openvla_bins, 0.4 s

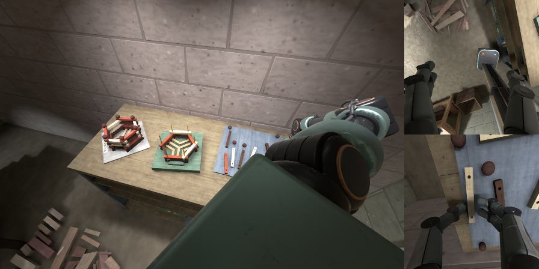R 459 114 891, 0 65 76, -94 -27 23, 21, tips 0 -20 146, 12 18 147, -12 18 147. L -481 227 125, 0 64 77, 71 -54 45, 126, tips 0 75 145, 12 -74 147, -12 -74 147. Base. Head -45 50. Camera 1683, 0 -64 -77

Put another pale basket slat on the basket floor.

130 129 128 130 128 128 42 128 128 128 128 128 128 128 128 128 128 128 128 128 128 128 255 128 128 128 128 128 128 128 128 128 128 128 128 128 128
